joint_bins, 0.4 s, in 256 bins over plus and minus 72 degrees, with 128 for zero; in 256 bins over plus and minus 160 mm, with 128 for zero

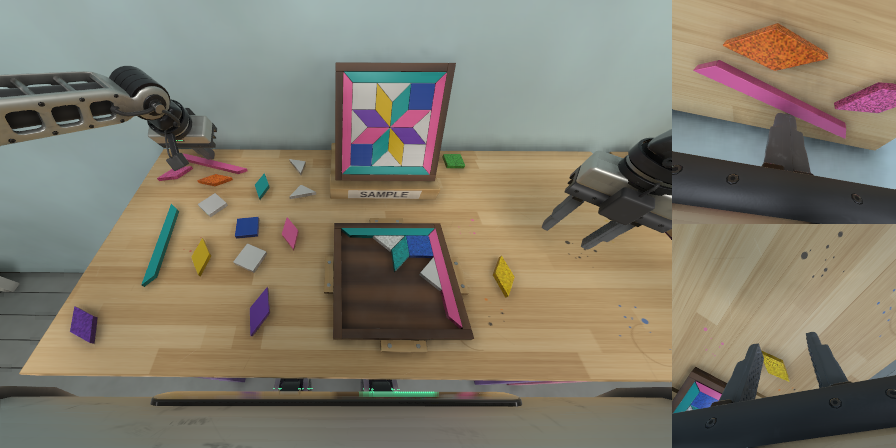R joints 55 88 -57 121 -92 89 -109, 330 -380 952, -1 0 -100, -63 -78 0, 47. L joints 90 49 -107 81 -103 52 -142, 593 312 894, 42 0 -91, 0 100 0, 0. Torso joints 421. Base. Head 0 55. Camera 112 0 1283, 57 0 -82, 0 -100 0

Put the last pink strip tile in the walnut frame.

128 128 128 128 128 128 128 110 131 122 129 122 131 144 148 84 128 128 128 128 128 128
